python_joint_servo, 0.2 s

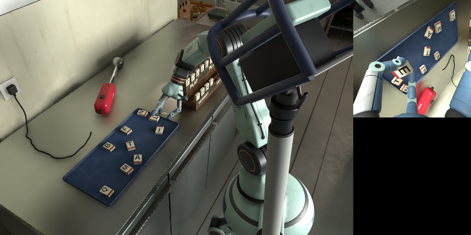R joints 44 19 108 41 63 -85, 388 -202 136, 26 45 -85, 90 20 38, 93, tips 0 -25 146, 98 57 126, -22 12 147. Torso joints 268. Base. Camera 42 705 971, 23 -71 -66, -96 -29 -1
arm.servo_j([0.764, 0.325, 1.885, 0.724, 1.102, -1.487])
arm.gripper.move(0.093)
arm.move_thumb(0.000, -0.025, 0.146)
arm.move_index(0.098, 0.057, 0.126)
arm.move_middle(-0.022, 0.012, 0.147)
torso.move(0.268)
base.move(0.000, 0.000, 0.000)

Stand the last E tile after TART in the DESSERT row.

arm.servo_j([0.944, 0.345, 1.905, 0.841, 1.135, -1.501])
arm.gripper.move(0.077)
arm.move_thumb(0.000, -0.019, 0.144)
arm.move_index(0.097, 0.056, 0.126)
arm.move_middle(-0.016, 0.004, 0.143)
